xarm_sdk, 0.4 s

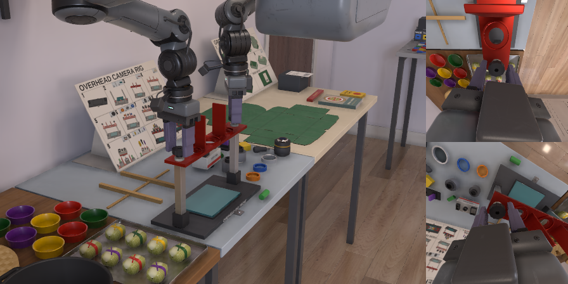R 341 -305 998, 0 -1 -100, -57 82 0, 45. L 340 -13 999, 0 0 -100, -98 17 0, 45. Base. Camera -333 1011 1480, 46 -81 -35, -87 -49 0
right.set_servo_cartesian([341.3, -304.8, 998.4, -179.8, -0.4, -144.9])
right.set_gripper_position(411)
left.set_servo_cartesian([339.6, -13.4, 999.3, 179.9, 0.0, -100.0])
left.set_gripper_position(405)
base.move(0.0, 0.0, 0.0)

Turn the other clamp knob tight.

right.set_servo_cartesian([341.9, -304.6, 998.3, -179.8, -0.5, -96.9])
left.set_servo_cartesian([339.6, -13.4, 999.3, 180.0, 0.0, -49.6])
